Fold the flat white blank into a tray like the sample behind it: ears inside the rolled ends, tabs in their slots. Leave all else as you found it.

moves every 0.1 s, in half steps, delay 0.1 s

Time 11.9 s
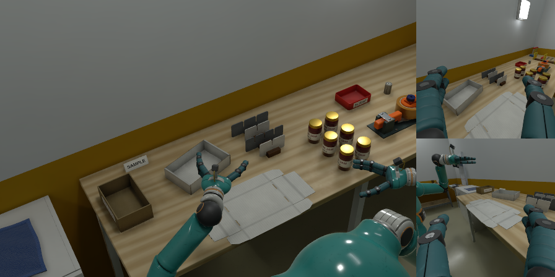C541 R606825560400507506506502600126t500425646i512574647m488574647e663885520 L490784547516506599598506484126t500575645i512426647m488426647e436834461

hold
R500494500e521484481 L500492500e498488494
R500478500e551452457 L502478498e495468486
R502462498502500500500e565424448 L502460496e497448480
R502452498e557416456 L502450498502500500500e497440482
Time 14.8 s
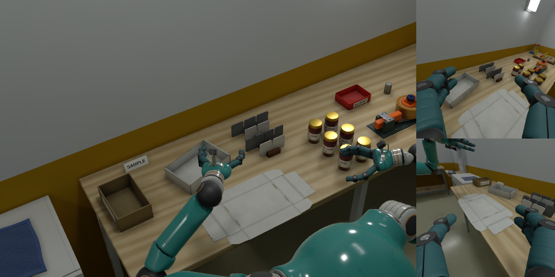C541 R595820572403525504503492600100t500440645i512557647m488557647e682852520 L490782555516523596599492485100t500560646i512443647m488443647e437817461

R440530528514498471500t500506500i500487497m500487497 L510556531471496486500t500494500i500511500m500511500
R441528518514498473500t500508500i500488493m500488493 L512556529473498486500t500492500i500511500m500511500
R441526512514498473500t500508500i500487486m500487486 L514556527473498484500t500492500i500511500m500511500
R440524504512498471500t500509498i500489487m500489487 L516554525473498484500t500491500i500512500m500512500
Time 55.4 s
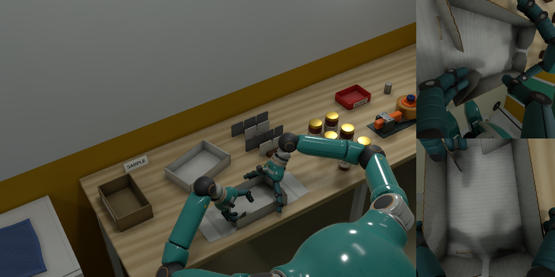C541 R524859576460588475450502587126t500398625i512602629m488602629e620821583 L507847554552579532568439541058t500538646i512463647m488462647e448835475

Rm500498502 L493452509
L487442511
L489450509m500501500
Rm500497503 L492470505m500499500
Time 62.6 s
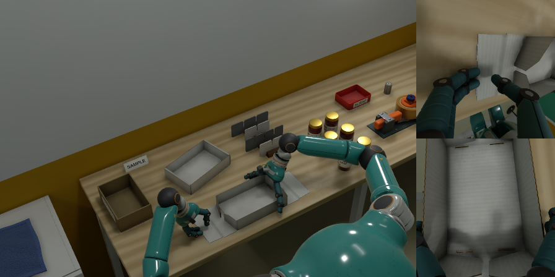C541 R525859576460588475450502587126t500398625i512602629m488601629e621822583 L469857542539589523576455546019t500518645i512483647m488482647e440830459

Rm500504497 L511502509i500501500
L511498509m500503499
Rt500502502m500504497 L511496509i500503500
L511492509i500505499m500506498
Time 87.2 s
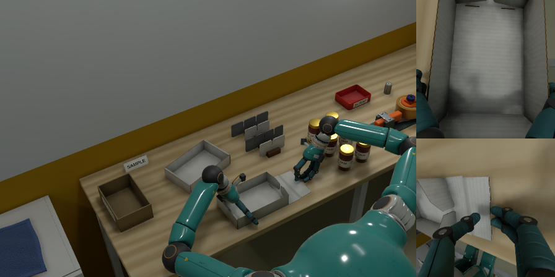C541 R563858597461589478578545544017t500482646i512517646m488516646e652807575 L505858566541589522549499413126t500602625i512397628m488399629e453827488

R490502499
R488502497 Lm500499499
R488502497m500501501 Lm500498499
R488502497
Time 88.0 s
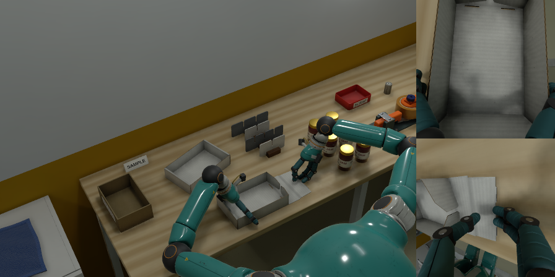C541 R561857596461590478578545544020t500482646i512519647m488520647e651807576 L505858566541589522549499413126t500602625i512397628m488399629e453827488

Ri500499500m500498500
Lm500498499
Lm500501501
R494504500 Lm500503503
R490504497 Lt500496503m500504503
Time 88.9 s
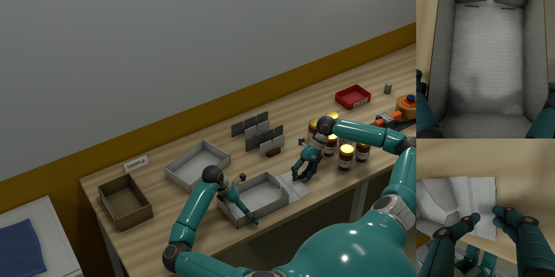C541 R561857596461590478578544544022t500482646i512520648m488521648e650807576 L505858566541589522549499413126t500602625i512397628m488399629e453827488

R488488495i500494498m500492498
R486484493i500492498m500490497 Lt500497503
R481480491i500490497m500488497 Lm500499500
R475478488i500489497m500487496
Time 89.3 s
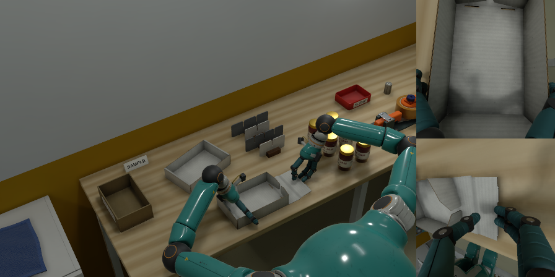C541 R560855596462590478578544544024t500482646i512523648m488523648e650807577 L505858566541589522549499413126t500602625i512397628m488399630e453827488

R469480484i500488497m500486496
R463484480i500487496m500485495 Lm500503502
R459494479496500506500i500487496m500484495 Lt500496503m500504503
R461514481493500510500i500488497m500485496 Lm500504503
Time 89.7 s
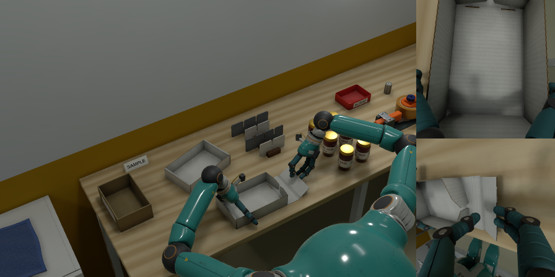C541 R557849594462590479579543544022t500482646i512520647m488521647e648805578 L505858566541589522549500413126t500603625i512397628m488395627e453827487

R471536488493500510500
R486546497493500510500i500505504m500503504
R494548500495500508500i500513507m500511507 Lt500497503
R496536502495500508500i500512505m500512506
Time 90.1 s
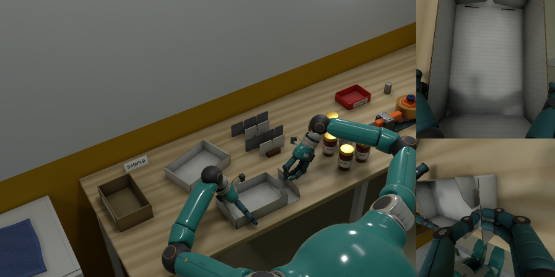C541 R551852591456587476575550543004t500482646i512504642m488502641e646809578 L505858566541588522549499413126t500602625i512397628m488399629e453827487

R492522499497500508500m500510504 Lm500499500
R484512493i500505501m500508503
R479504491i500503500m500506502
R484504493
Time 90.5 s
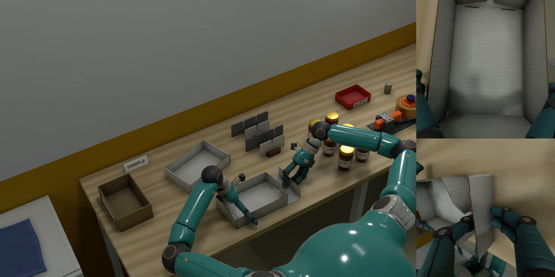C541 R550857590452584474573555541018t500482646i512517647m488517647e647812577 L505858566541589522549499413126t500602625i512397628m488395627e453827487

Lm500505504
Ri500497500m500498500
Ri500496500m500498499 Lm500505504
R490506497m500497499
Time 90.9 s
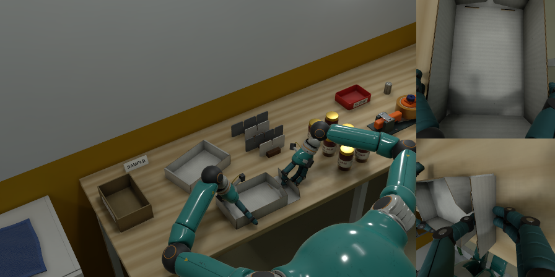C541 R550857590452584474573554541021t500482646i512520647m488521648e647812578 L505858566541589522549499413126t500602625i512397628m488398629e453827487

R490500497i500495500m500496499
R490494497
R490486497i500493500m500494499
R490482497496498504500i500492499m500493498
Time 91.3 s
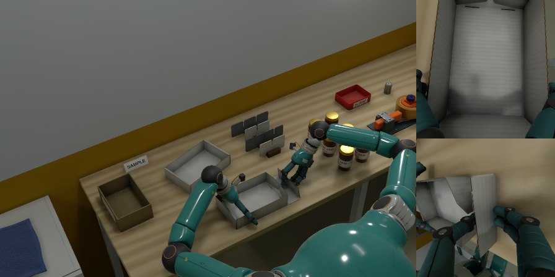C541 R549856590453584474573554541023t500482646i512522648m488522648e647812578 L505858566541589522549499413126t500602625i512397628m488399629e453827487

R492478499496498506500i500490498m500491498
R494478498495500510500i500489497m500491497
R494476498491500515500m500492498 Lm500501501
R492480499489500517500i500493497m500495498 Lt500496504
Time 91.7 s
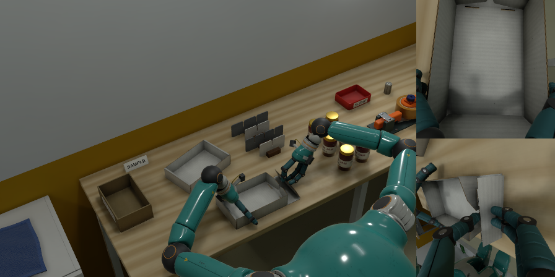C541 R549851589448581471570559540017t500482646i512516647m488515646e647811578 L505858566541588522549499413126t500602625i512397628m488399629e453827487

R490482499491500517500i500496498m500501500
R488486497491500517500m500504501 Lm500501501
R484486495491500517500i500500499
R484490493489500517500i500502500m500503501e504506498 Lm500501501
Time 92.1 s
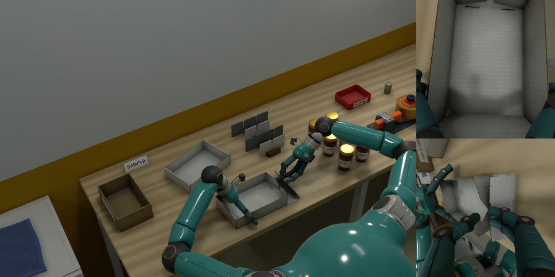C541 R546847588439572466562570535015t500482646i512511645m488516646e649812576 L505858566541589522549499413126t500603625i512397628m488398629e453827487

R484492495489500519500i500505502e506512496
R484496495489500521500i500505502
R484498495487500521500
R486500495489500517500
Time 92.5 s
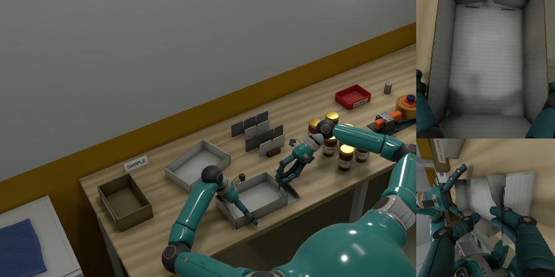C541 R543845586430559460551581530017t500482646i512516646m488516646e650815576 L505858566541589522549499413126t500603625i512397628m488398628e453827487

R490500499
R502492504m500501500 Lt500495504
R523478517
R544472527
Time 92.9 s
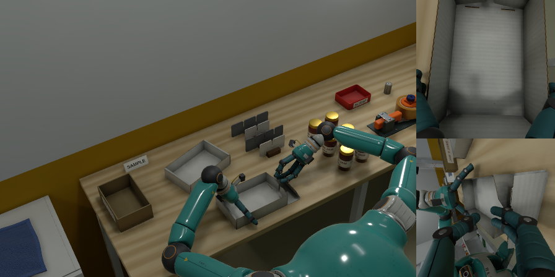C541 R542843585427554458547584527018t500482646i512516647m488517647e650818575 L505858566541588522549499413126t500602625i512397628m488398628e453827487

R556478534 Lt500495504
R560492536m500499500
R558506536502500498500
R546512529 Lt500496504
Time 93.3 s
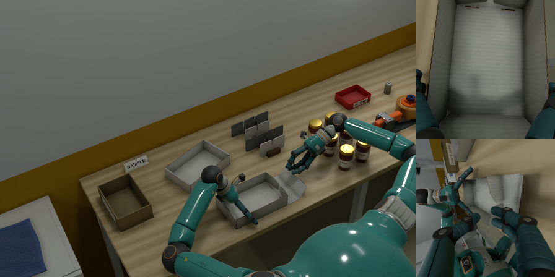C541 R554839592427554459547584527018t500482646i512516647m488517647e656814573 L505858566541588522549499413126t500602625i512397628m488398628e453827487

R523508517
hold
hold
R498504502
L502530502
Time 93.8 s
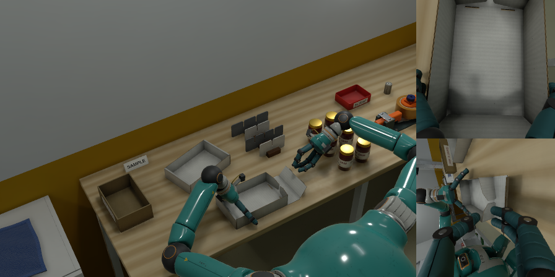C541 R559840595427555459548584527018t500482646i512516647m488517647e659813571 L505858566541589522549499413126t500602625i512397628m488398628e453827487

L502534502t500495505
hold
hold
R500508504505500490500 L502536502
R500516506509500479500 Lt500494505
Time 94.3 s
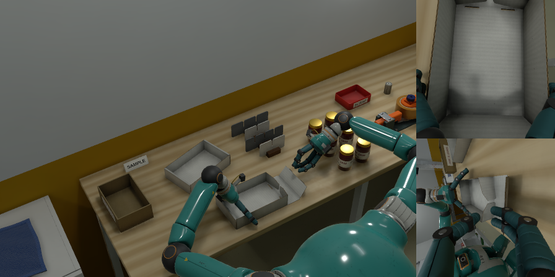C541 R559840595427556459548583528018t500482646i512516647m488517647e659813571 L505858566541589522549499413126t500603625i512397628m488398628e453827487

R500520504512500473500
R500524504514500471500 L502538502
R500524506516500469500 Lt500494505
R498526506516500469500
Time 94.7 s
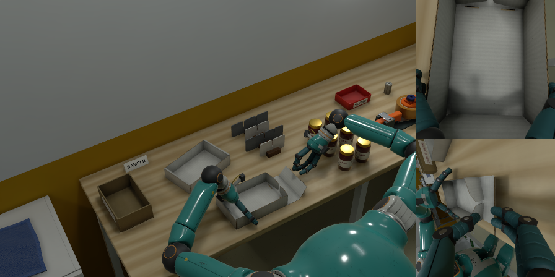C541 R560845596440573466563569535018t500482646i512516647m488517647e656810573 L505858566541589522549500413126t500602625i512397628m488398628e453827487

R494538502514500473500
R486548497513500479500 Lt500494505
R477546491507500488500
R469536486
